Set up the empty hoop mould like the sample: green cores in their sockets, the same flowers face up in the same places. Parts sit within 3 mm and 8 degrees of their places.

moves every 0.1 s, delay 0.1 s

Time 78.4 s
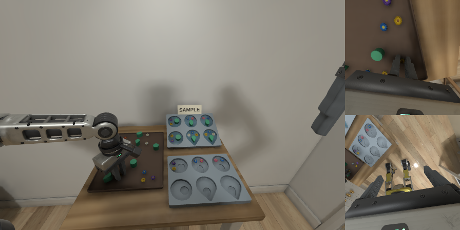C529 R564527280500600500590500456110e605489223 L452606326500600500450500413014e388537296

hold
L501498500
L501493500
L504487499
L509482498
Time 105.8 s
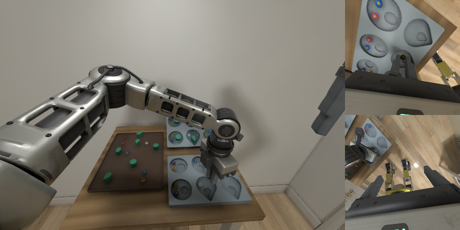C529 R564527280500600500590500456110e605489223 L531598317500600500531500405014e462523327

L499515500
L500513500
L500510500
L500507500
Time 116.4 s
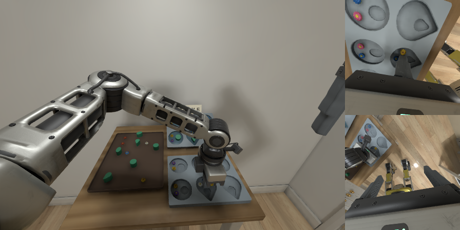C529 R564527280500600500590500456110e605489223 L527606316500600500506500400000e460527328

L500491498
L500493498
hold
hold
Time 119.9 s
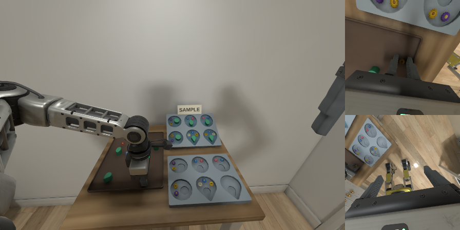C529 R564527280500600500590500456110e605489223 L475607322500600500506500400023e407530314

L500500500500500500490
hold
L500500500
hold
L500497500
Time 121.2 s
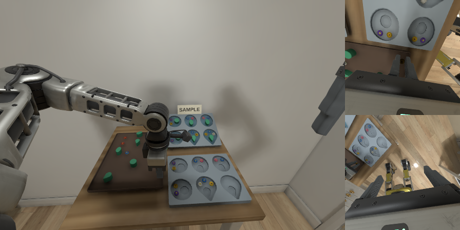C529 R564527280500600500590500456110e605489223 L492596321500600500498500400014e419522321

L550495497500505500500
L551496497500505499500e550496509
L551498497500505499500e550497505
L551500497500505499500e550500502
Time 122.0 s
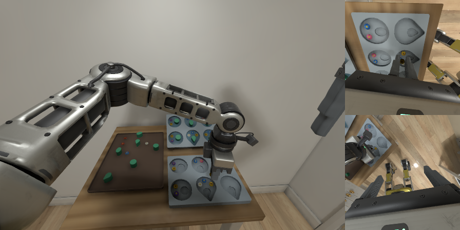C529 R564528280500600500590500456110e605489223 L535595318499600499483499401014e464522326

L525510499501503499500
L513509500
hold
L500501501500500500500
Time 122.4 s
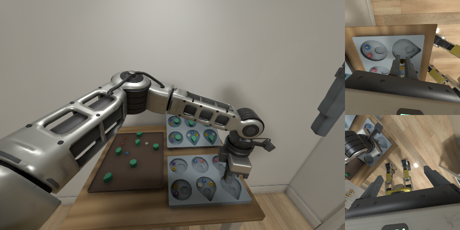C529 R564528280500600500590500456110e605489223 L545599318500600500480500402014e475526324

hold
L500500500
hold
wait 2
L500506500e502499499
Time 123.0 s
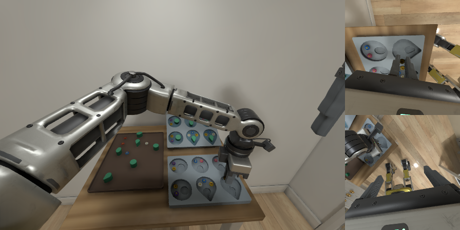C529 R564528280500600500590500456110e605489223 L545599318500600500480500402014e475526324

L500512499
L500514500
L500513500
L500510500500501500500
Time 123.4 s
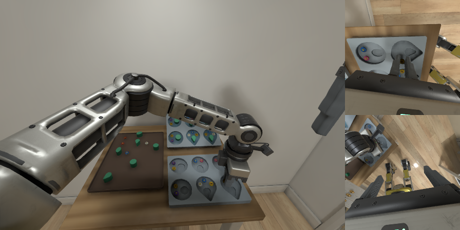C529 R564527280500600500590500456110e605489223 L545604318500600500480500402014e476527324

L500507500
hold
hold
hold
L500500500500500500503
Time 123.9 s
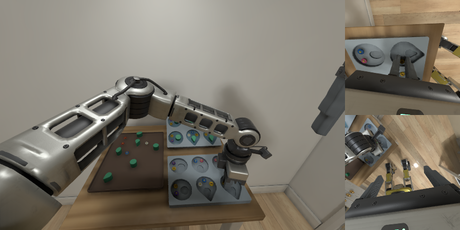C529 R564527280500600500590500456110e605489223 L545606318500600500479500402014e476529324

hold
L500497500
L500491500
L497486502
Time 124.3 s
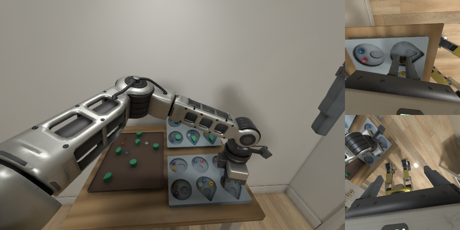C529 R564527280500600500590500456110e605489223 L545605318500600500479500402017e476529324

L491485506500499500500
L481485513500498500500
L470486520500497500500
L462489525500496500500e462491507
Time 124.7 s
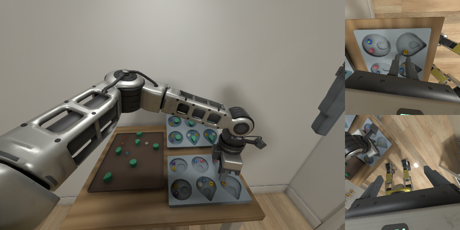C529 R564527280500600500590500456110e605489223 L539599321500600500481500402017e471526325

L459492527500496500500e459491505
L458494528500497500500e459495503
L457495529500497501500e459499501
L457497529500496501500e461501499
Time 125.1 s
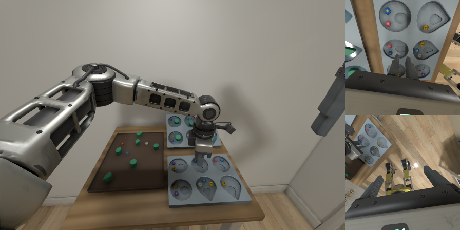C529 R564528280500600500590500456110e605489223 L521595333501600500486500401017e453523328

L457498528500496500500e462501497
L457499528500496500500e464501495
L457500529500496500500e467503494
L458501529500497500500e470503493
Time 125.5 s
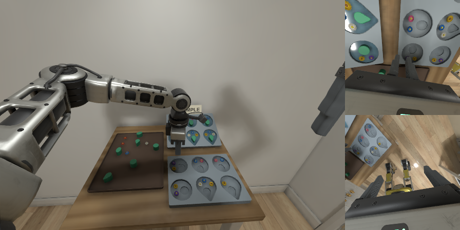C529 R564527280500600500590500456110e605489223 L502594346500600500492500400017e436523326

L458501529500497501500
L457502528500496501500
L457503528500496500500
L459505527500496500500
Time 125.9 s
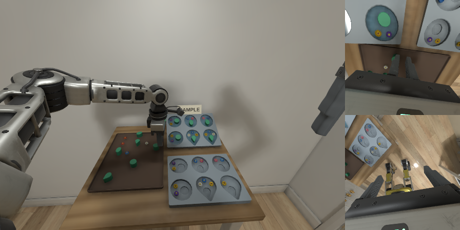C529 R564527280500600500590500456110e605489223 L484595358500600500498500400017e424525323

L461507526500496500500
L468509522e489504495
L478510515501498501500
L489508508
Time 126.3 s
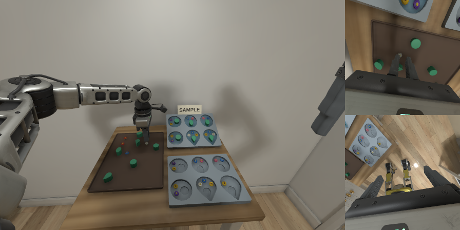C529 R564528280500600500590500456110e605490223 L469599368500600500502500400017e417528320

hold
L499501500500500500500
hold
hold
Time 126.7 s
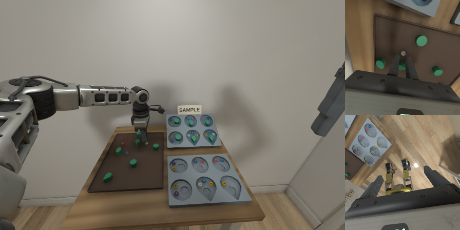C529 R564528280500600500590500456110e605489223 L467600369500600500503500400017e416529320

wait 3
L500505500500500500506
L500511499
L500514499
L500513500
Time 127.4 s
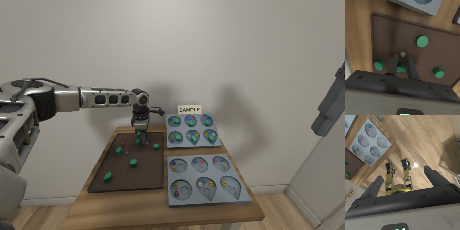C529 R564528280500600500590500456110e605489223 L467603369500600500503500400023e416530320

L500509500
L500505500
hold
L500501500
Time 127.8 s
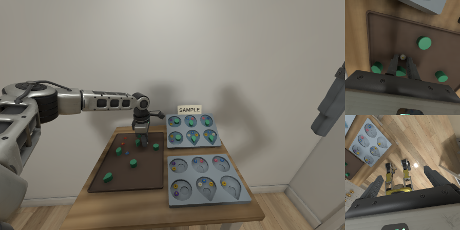C529 R564528280500600500590500456110e605489223 L467607369500600500503500400023e417532321

hold
hold
L500500500500500500490
hold
hold
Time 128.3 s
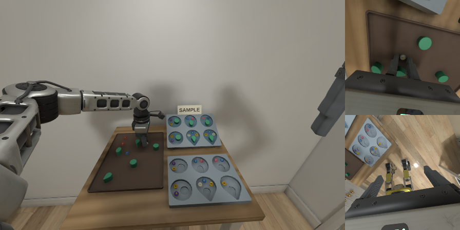C529 R564528280500600500590500456110e605489223 L467607369500600500503500400014e417532321

hold
L500499500
L500495500
L501489500
L507485496500499500500
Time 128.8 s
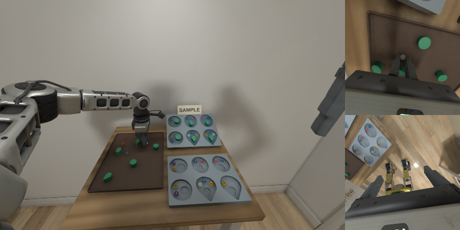C529 R564528280500600500590500456110e605489223 L467605369500600500503500400014e417531321

L515484491500498500500
L528485484500497500500e509490503
L538487477500496500500e516489506
L544489474500496500500e520489507
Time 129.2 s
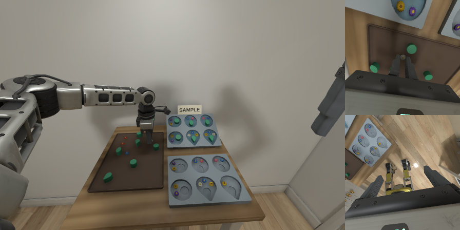C529 R564527280500600500590500456110e605489223 L476599364500600500506500400014e418528321

L545492473499496500500
L546494472499496500500
L546495472500496500500
L546496472500496500500e532494507
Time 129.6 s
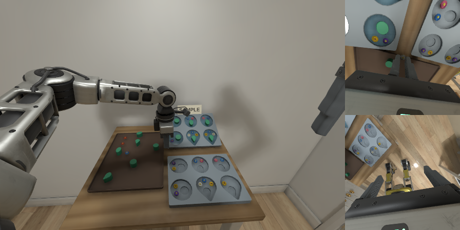C529 R564527280500600500590500456110e605489223 L495595352500600500513500401014e429525325

L546498472500495499500e536494506
L546498472500495499500e537495504
L546499472500496500500e539496502
L546500472500496500500e542497500
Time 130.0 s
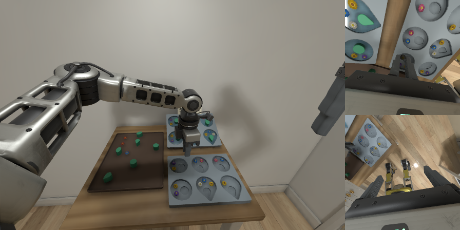C529 R564527280500600500590500456110e605489223 L515594340500600500520500402014e444522327

L546501472500496499500e542499498
L546502473500496499500e543503496
L546503473500496500500e543504493
L544505473500496500500e544504490
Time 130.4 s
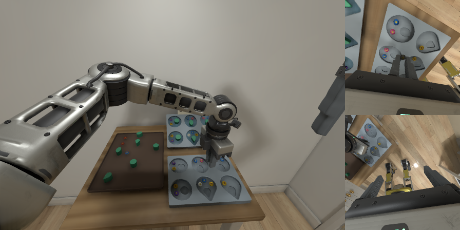C529 R564527280500600500590500456110e605489223 L535595328500600500525500403014e463522326

L540506475500496499500e541504488
L530508482500497499500
L518509489500498500500
L509506495
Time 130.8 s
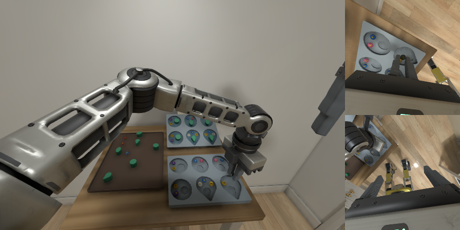C529 R564527280500600500590500456110e605489223 L550598319500600500531500405014e480524322

hold
L500500501
hold
hold
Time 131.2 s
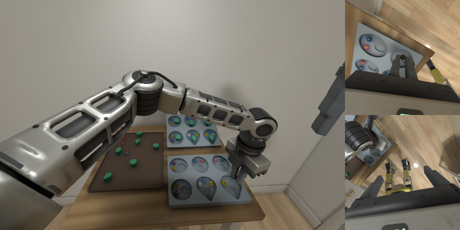C529 R564527280500600500590500456110e605489223 L552599318500600500531500405014e482525321

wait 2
L499506500
L499511501
L500514501
L500514500
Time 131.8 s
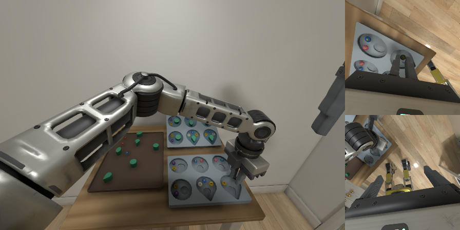C529 R564527280500600500590500456110e605489223 L551601318500600500531500405014e482527321

L500511500
L500506500
hold
hold
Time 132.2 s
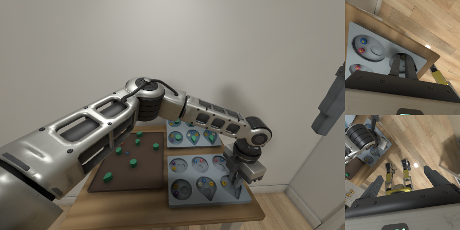C529 R564527280500600500590500456110e605489223 L551605318500600500531500405014e483529321

hold
L500500500500500500503
hold
L500497500
L500491500
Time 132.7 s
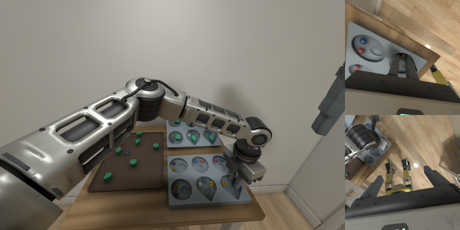C529 R564527280500600500590500456110e605489223 L551606318500600500531500405017e483529321

L496486501
L489485504500501500500
L478485509500502500500e476488508
L465487512499503500500e464485510
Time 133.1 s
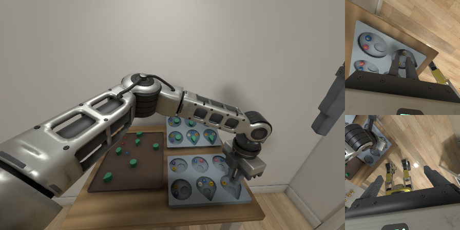C529 R564527280500600500590500456110e605489223 L549601319500600500530501405017e480526322

L455490515499503500500
L451492517500503500500
L451494517500503500500
L451496517500503500500e452496503
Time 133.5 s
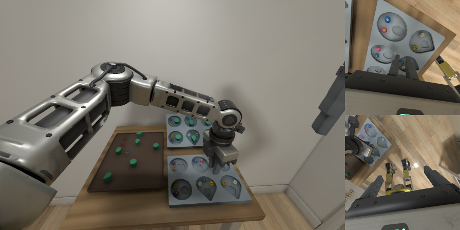C529 R564527280500600500590500456110e605489223 L532596325500600500526500403017e462521326

L451497517500503501500e453495499
L450498517500503501500
L450498517500503501500
L450499518500502500500
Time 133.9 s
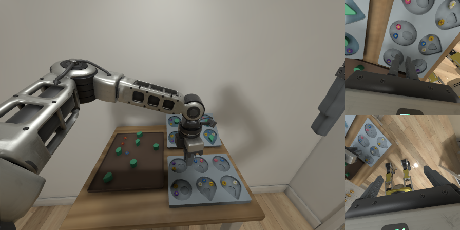C529 R564527280500600500590500456110e605489223 L510594332500600500522500402017e440521327

L451500518500502500500
L451501517500503501500e458503485
L451501517500503501500
L451502517500503501500
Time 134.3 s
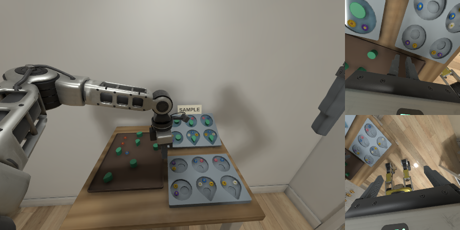C529 R564527280500600500590500456110e605489223 L489594340501600500518500402017e421523321

L450503517500503500500
L450504518500503500500
L452505517500503501500
L454507516500503501500
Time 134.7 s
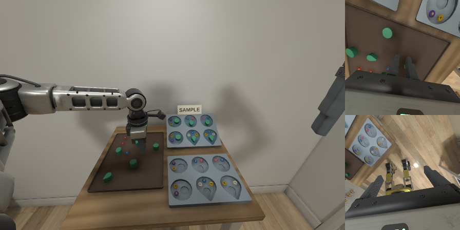C529 R564527280500600500590500456110e605489223 L467595347501600500513500401017e405528313

L462508513e484506486
L474509509500501500500e491501491
L487507505e496501496
L495504502
